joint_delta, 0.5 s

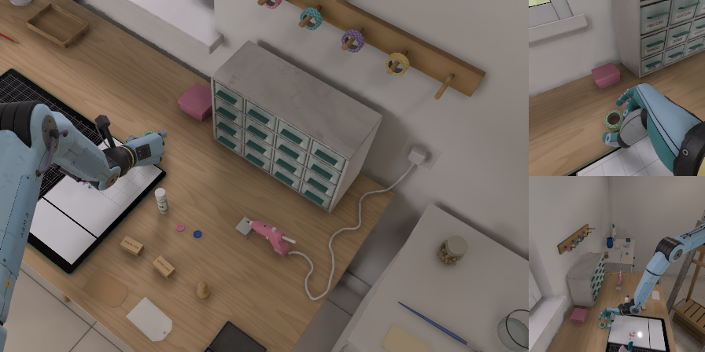R joints 6 90 -5 73 -138 41 -128, 919 -253 33, 73 6 -68, 8 -100 0, 41, tips 15 8 124, 15 85 125, 6 44 74, -10 40 66, -22 39 60. Torso joints 843. Camera 107 -367 1173, 49 -13 -86, -17 -98 6

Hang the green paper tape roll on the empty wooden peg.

R504513496474501487494499t500500500i500500500m500500501r500500499l500500500
